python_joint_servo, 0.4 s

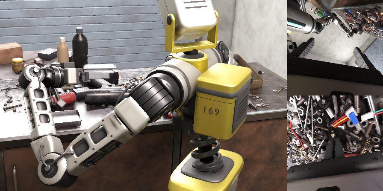R joints -18 53 23 108 -135 90 144, 340 -513 869, 19 -19 -96, -57 78 -27, 5. L joints 40 30 -22 109 -53 89 -27, 330 57 1149, -45 -88 -17, 86 -36 -37, 110. Torso joints 441. Camera -402 1095 1619, 44 -81 -39, -87 -48 3
right.servo_j([-0.308, 0.926, 0.400, 1.890, -2.351, 1.576, 2.516])
right.gripper.move(0.005)
left.servo_j([0.705, 0.528, -0.378, 1.901, -0.925, 1.545, -0.464])
left.gripper.move(0.110)
torso.move(0.441)

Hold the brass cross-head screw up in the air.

right.servo_j([-0.321, 0.934, 0.434, 1.925, -2.332, 1.610, 2.521])
right.gripper.move(0.000)
left.servo_j([0.702, 0.521, -0.376, 1.892, -0.936, 1.549, -0.496])
left.gripper.move(0.070)
